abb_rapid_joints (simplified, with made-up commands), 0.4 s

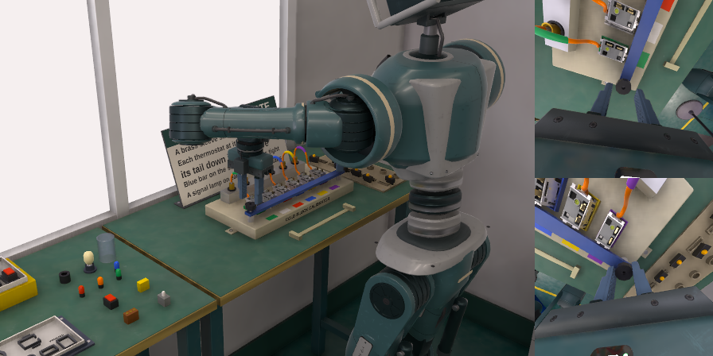R joints 67 50 -85 113 -109 84 -165, 403 -200 74, 1 0 -100, 73 -68 1, 29. L joints 90 42 -108 112 -97 74 167, 402 156 97, 0 0 -100, -99 -10 0, 40. Torso joints 492. Base. Camera -692 1211 849, 64 -65 -42, -71 -70 0
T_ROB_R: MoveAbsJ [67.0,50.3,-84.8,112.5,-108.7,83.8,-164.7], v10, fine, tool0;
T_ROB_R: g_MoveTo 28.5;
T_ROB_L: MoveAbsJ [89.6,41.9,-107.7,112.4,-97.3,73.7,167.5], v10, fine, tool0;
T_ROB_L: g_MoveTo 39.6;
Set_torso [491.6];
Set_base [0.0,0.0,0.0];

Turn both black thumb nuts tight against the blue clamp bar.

T_ROB_R: MoveAbsJ [67.0,50.4,-84.9,112.6,-108.8,83.8,-164.6], v10, fine, tool0;
T_ROB_R: g_MoveTo 22.6;
T_ROB_L: MoveAbsJ [86.8,41.1,-108.8,110.7,-99.9,71.6,167.4], v80, fine, tool0;
